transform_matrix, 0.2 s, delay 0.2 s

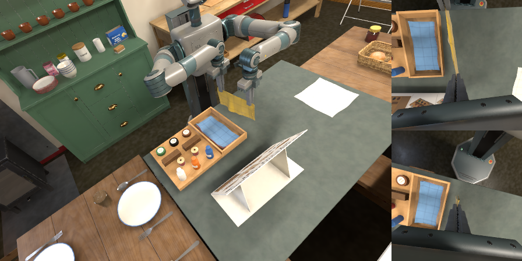R 395 -89 194, 0 1 -100, -22 98 1, 2. L 587 -45 195, 0 0 -100, -22 97 0, 2. Base. Camera 1231 -579 985, -63 20 -75, 50 84 -19
right matrix: -0.976 -0.220 0.001 0.395 -0.220 0.975 0.008 -0.089 -0.003 0.008 -1.000 0.194; gripper: 0.002
left matrix: -0.975 -0.223 0.000 0.587 -0.223 0.975 -0.001 -0.045 0.000 -0.001 -1.000 0.195; gripper: 0.002
base: 0.000 0.000 0.000

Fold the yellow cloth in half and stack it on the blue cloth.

right matrix: -0.976 -0.219 0.000 0.395 -0.219 0.976 0.006 -0.089 -0.002 0.006 -1.000 0.194; gripper: 0.003
left matrix: -0.975 -0.222 0.002 0.587 -0.222 0.975 -0.003 -0.044 -0.001 -0.004 -1.000 0.195; gripper: 0.003
base: 0.000 0.000 -0.074
